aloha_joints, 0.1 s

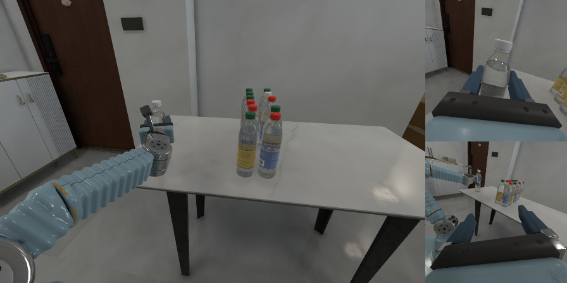R joints -48 -31 -23 125 52 53 76, 289 -67 220, 16 98 -7, 92 -12 38, 94. L joints 7 -39 -32 124 38 -39 108, 210 687 182, 38 93 4, 93 -38 0, 55. Torso joints 240. Camera 21 77 422, 50 73 -46, 83 -56 0
[0.115, -0.687, -0.551, 2.161, 0.655, -0.672, 1.892, 0.59, -0.836, -0.546, -0.408, 2.174, 0.909, 0.918, 1.335, 1.00, 0.240]

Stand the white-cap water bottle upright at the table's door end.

[0.064, -0.685, -0.645, 2.116, 0.583, -0.638, 1.913, 0.46, -0.835, -0.546, -0.408, 2.174, 0.909, 0.918, 1.335, 1.00, 0.240]
